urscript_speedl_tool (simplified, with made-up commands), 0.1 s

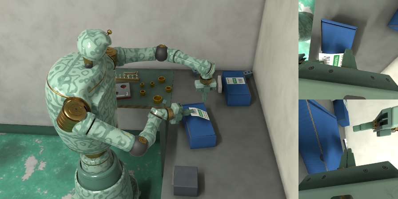R 175 1077 1258, 92 21 32, 20 -98 7, 0. L 256 1054 1339, 0 100 2, 100 0 7, 0. Base. Camera 1222, -3 61 79, 100 5 0

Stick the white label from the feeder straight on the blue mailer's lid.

right: speedl(in_tool([0.004, -0.022, 0.002, 0.00, 0.00, 0.00]), a=5)
right: rq_move(254)
left: speedl(in_tool([0.000, 0.000, 0.000, 0.00, 0.00, 0.00]), a=5)
left: rq_move(255)
set_base([0.000, 0.000, 0.00])
